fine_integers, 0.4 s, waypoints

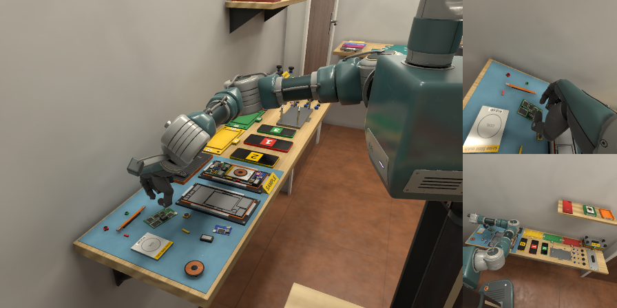R 560 -15 855, 0 0 -100, 78 -63 0, 7, tips 17 31 106, 18 63 108, 6 43 75, -10 40 66, -21 39 60. Base. Camera 332 595 1325, 8 -87 -48, -100 -9 0
55999,-1470,85505,-28359,-13516,72,744,1743,3082,10635,1777,6319,10754,609,4335,7476,-976,4014,6624,-2147,3885,6002,0,0,0

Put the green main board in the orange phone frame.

55312,-2030,79929,-28481,-13420,134,767,1746,3073,10636,1789,6365,10734,604,4335,7486,-984,3958,6583,-2124,3883,6026,6,6,1
